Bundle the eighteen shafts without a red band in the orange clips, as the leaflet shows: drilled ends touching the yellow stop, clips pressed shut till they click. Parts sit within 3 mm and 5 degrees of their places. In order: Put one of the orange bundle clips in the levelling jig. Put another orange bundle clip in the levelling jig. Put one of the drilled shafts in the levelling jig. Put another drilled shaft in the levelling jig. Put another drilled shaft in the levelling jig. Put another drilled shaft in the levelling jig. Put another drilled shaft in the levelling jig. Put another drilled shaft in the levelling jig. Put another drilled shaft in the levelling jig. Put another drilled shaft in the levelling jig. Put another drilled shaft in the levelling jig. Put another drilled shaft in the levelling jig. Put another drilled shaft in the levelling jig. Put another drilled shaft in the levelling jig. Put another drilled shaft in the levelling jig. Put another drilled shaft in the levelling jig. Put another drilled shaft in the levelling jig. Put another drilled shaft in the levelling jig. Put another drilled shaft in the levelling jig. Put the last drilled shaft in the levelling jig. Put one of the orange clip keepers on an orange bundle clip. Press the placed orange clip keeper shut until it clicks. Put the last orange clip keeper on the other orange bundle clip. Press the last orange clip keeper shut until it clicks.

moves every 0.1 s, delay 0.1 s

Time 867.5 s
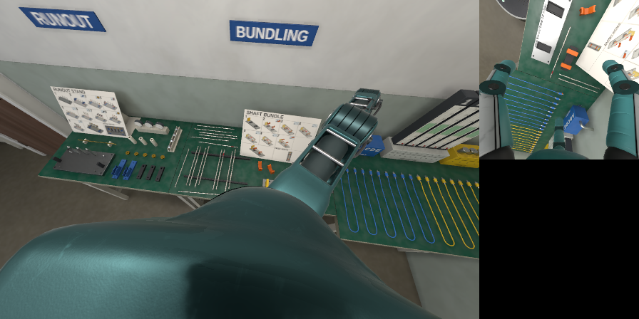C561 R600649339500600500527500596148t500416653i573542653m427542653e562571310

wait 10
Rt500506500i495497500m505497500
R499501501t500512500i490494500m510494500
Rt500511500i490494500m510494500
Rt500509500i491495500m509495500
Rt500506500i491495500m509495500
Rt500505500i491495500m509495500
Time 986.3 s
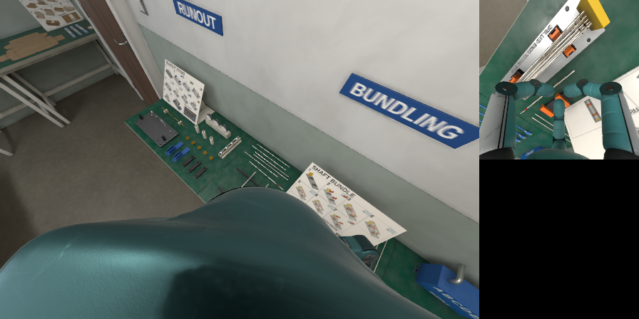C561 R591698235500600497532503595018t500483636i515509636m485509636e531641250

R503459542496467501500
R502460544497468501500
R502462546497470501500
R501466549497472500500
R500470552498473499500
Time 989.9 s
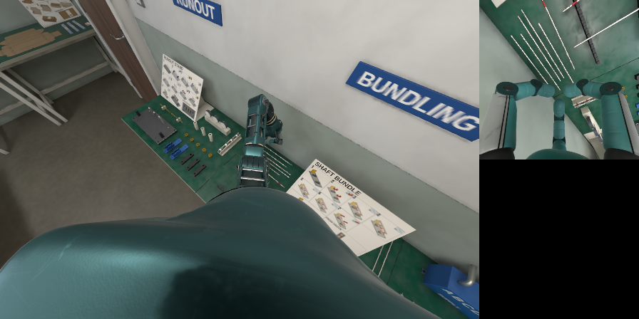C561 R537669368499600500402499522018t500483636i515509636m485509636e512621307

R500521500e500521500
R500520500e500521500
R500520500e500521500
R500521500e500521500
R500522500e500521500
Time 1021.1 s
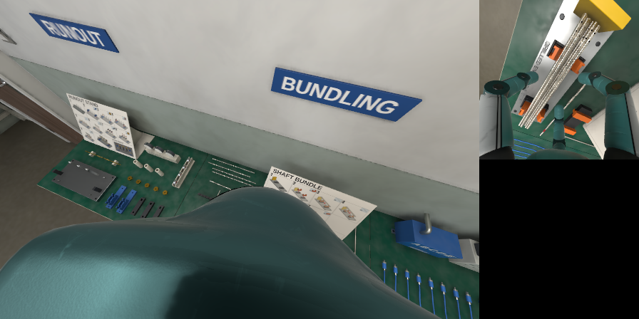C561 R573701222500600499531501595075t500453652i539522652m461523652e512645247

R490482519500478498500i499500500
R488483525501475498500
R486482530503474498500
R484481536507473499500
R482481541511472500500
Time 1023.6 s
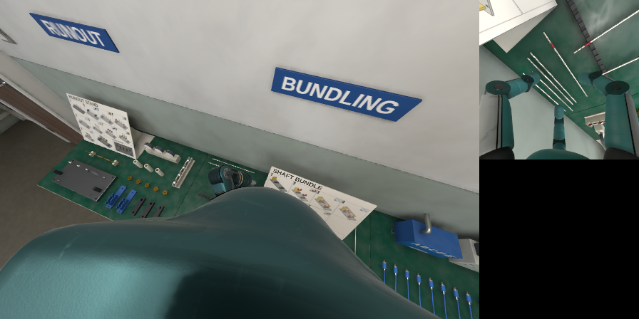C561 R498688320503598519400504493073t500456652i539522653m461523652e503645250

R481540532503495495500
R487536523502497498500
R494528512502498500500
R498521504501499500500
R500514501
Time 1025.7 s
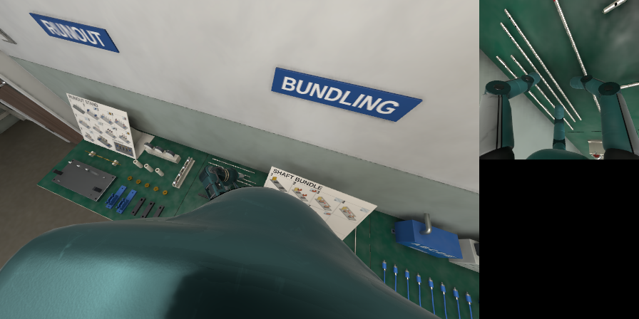C561 R491710333509597522402512486061t500456652i523513649m461523652e498644260

Ri493496498
Ri494496498
Ri494497498
Ri494497498
R500502500i494497498
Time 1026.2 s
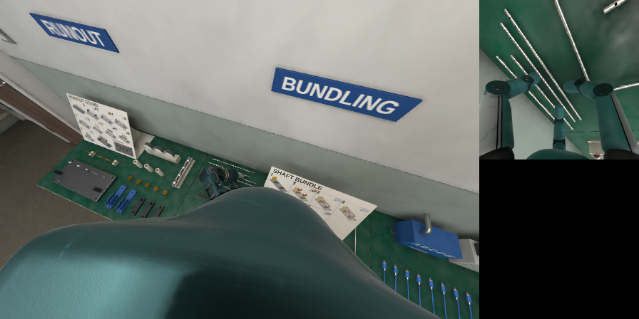C561 R491710333509597522402512486054t500456653i514508646m461523652e498644260

R500503500i495497498
R500504501i495497498
R500505501i495497498
R500506501i495497498
R500506501i495497498
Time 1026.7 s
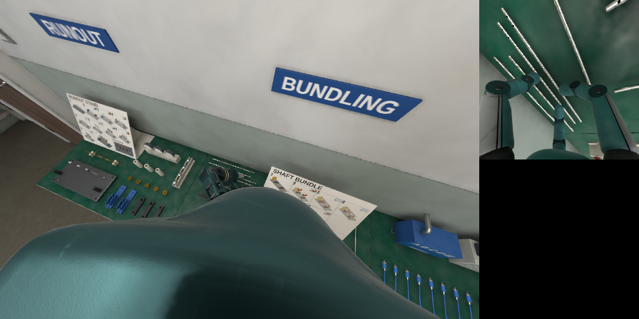C561 R491712333509597522402512486048t500456653i506504644m461523652e498644261

R501506502i495497498
R501506502i495497497
R501506502i495497497
R501506501i495497497
R500504501i495497497
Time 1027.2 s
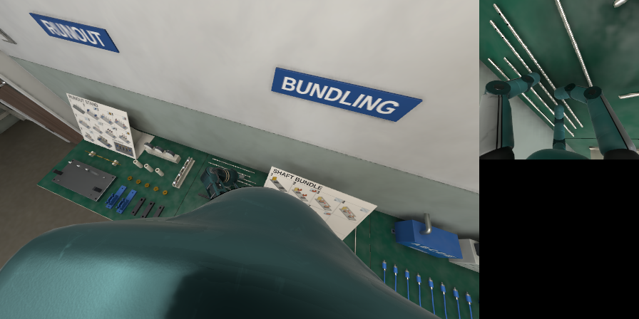C561 R491715334509597522402512486044t500456653i499499640m461523652e497643262

R500503501i495497497
R500503501i495497497
hold
R500501499
R499500497
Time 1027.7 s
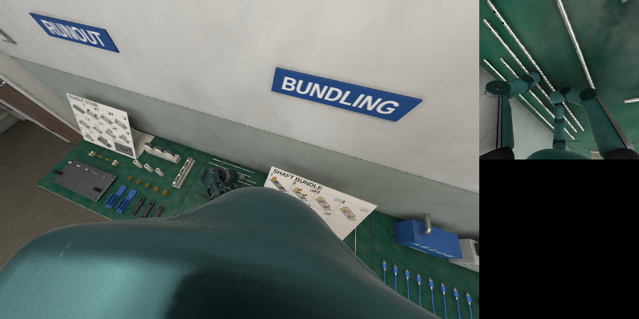C561 R491717334509597523402512486049t500456652i492496636m461523652e497643263

R498500492
R496500489
R495500487
R496500488
R497500491
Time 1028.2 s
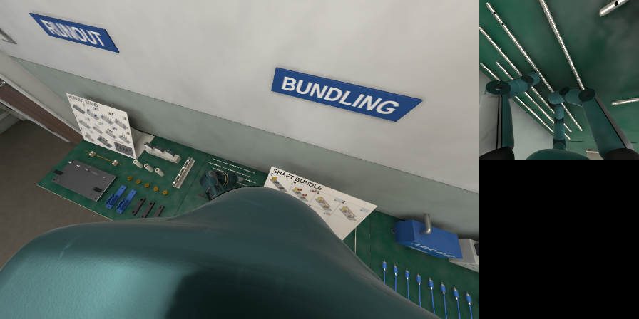C561 R489717330509597523402512486050t500456652i492495636m461523652e498644259

R498500496
R499499499
R500497500
R500493501
R501489501
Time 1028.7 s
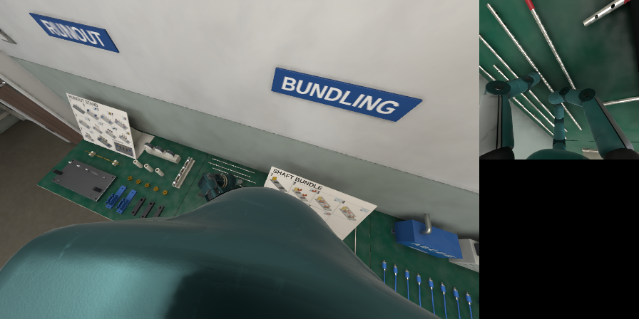C561 R489716328509597522402512486050t500456653i492495636m461523652e498644257

R501492500
hold
hold
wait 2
R500497500t500503496i512507502m502499498
R500494500t500507491i530517501m507496491
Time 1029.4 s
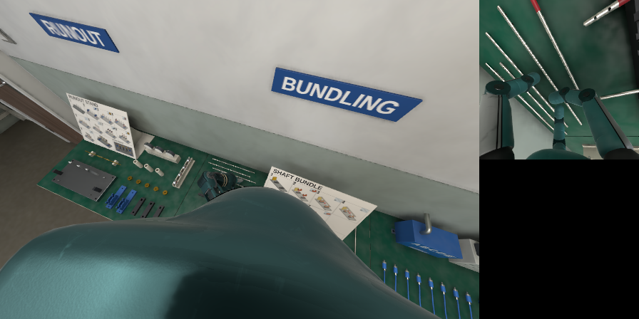C561 R489713328509597522402512486049t500456652i492495636m461523652e499644257

R500495500500499501500t500511486m511494484
R500498501499496501500t500511488m510494487
R501499502497488501500t500510493m509495493
R501499502496480501500t500506497m503498498
R502500502494472501500t500504499m504498499
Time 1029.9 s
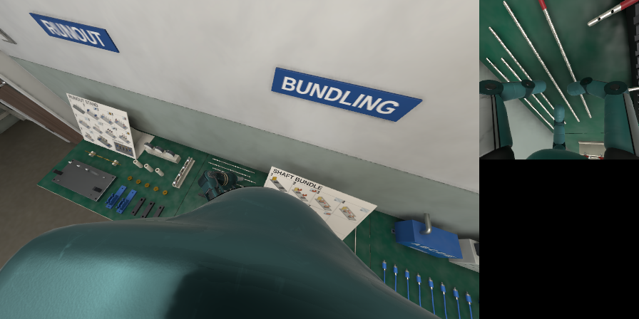C561 R489711328505598520404510473038t500472638i521512637m475515637e501645254

R502500503492465500500t500494503i499499499m503498499
R502499504492462499500t500501500i501500500
R502500504492462498500t500502499
R502503504493465497500
R502505503494471497500
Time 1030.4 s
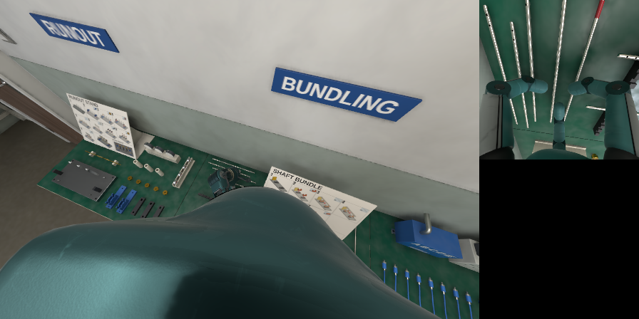C561 R490712330497600505440503420035t500473637i522513637m478513636e503645251

R501507502496481497500
R500508501499489498500
R500508500500495499500
R501506499
hold
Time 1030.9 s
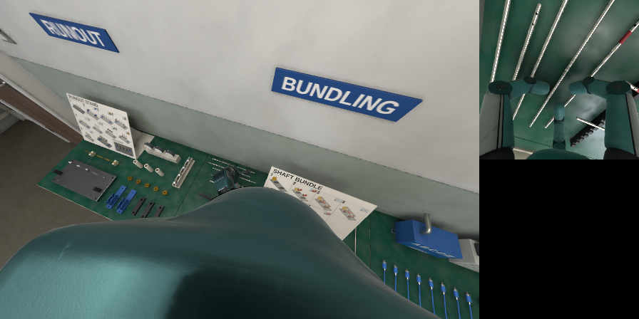C561 R490716331500600500463500407035t500474637i522513637m478513636e503645252

hold
hold
R500505500500500501500t500505500i495497500m504498500
R501509500
R501509501m504498500
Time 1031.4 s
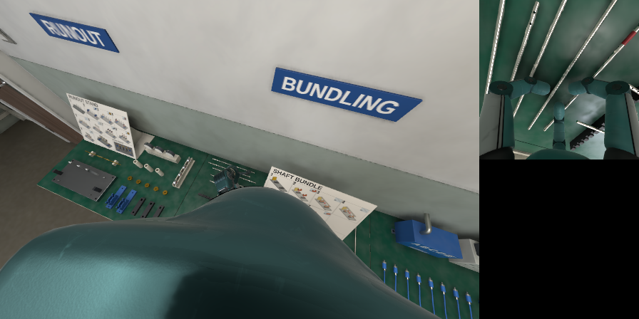C561 R490718330500600500463500407028t500478637i519511637m481511636e503645253

R500507501t500504500i495497500m504498500
R500505500i495497500m504498500
Rt500504500m504498500
Rt500504500i495497500m504498500
Rt500504500i495497500m504498500
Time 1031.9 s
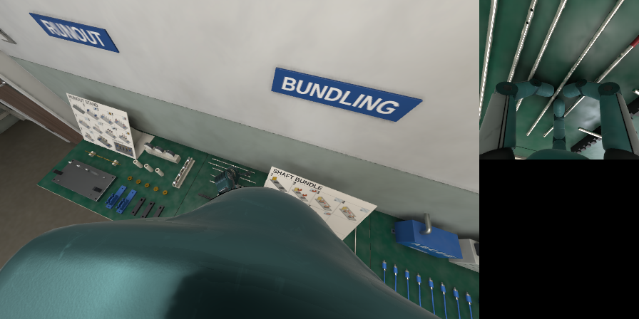C561 R490720331499600500463500407016t500483637i513507637m486508636e503645253

Rt500504500i495497500m504498500
Rt500505500i495497500m504498500
Rt500505499i495497499m504498500
Rt500500499i495497499m504498500
Rm504497500
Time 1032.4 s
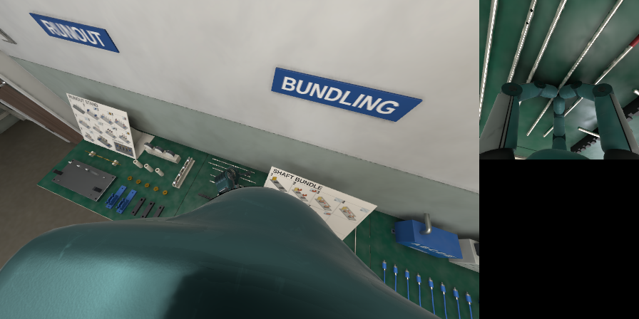C561 R490720331499600500463500407005t500487637i508504638m491505637e503645253

Rm505497499
Rt500501500i498499498m501499499
R500499500t500504498i494497495m504498496
R500496500
R500493500
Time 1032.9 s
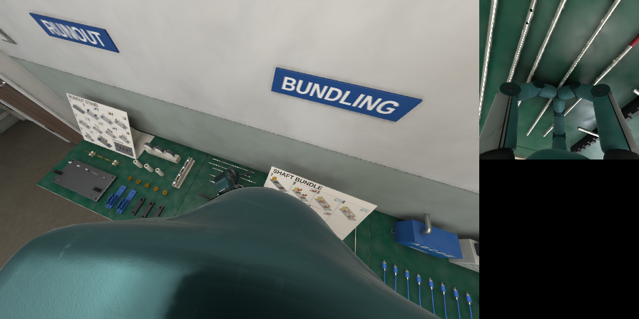C561 R490719330500600500463500407003t500486637i506504638m493504637e503645253

R500489500t500505498i493496495m505497496
R500482500t500506497i493496494m506497495
R500475500i492495494m506496495
R499471499500501500500t500507496i491495493m507496494
R498469497499502500500
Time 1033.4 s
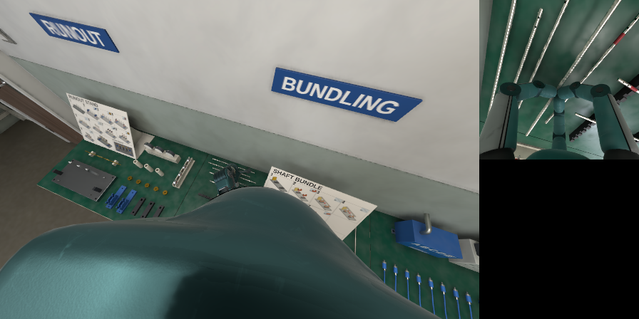C561 R490709330499600501463500407003t500486637i506503638m493504637e503645251

R495468492499505500500t500508495i490494491m508495493
R492469487499509500500
R490474480498514501500t500509494i489494490m510494492
R491480474496518502500
R496487470493520504500
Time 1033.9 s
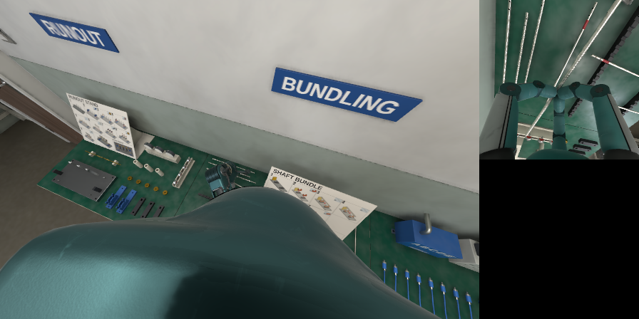C561 R486694322498600498445497417002t500486637i506503638m493504636e504645248

R503492468490520507500
R512496466487520512500
R520497464485520515500
R526498464485520517500
R527499465486519519500
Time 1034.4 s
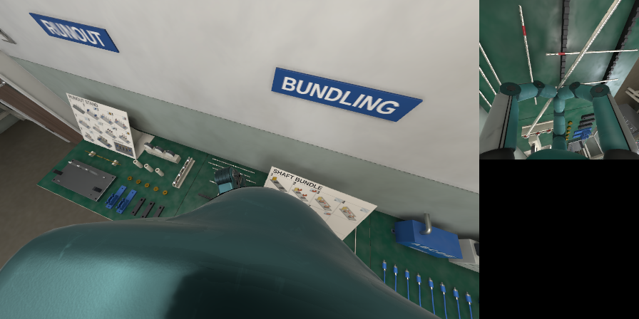C561 R493691302471594481423465446002t500486637i506503638m493504637e505645240

R527500464488517520500
R527500464489516519500
R526501464491516518500
R525503464492516518500
R522504463494517517500
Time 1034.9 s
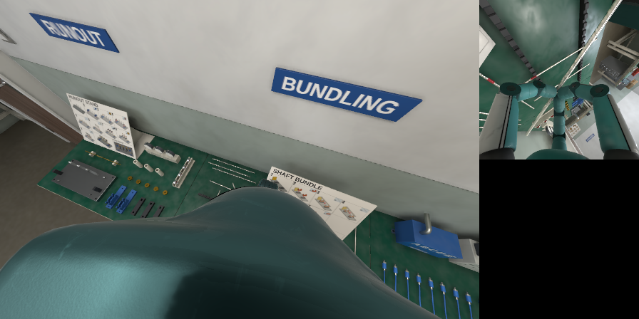C561 R505690283433572481431430479002t500486637i506503638m493504636e496644235

R519504463496517516500
R515504463497518514500
R513505465498519512500
R511505468499521509500
R510505471499523506500
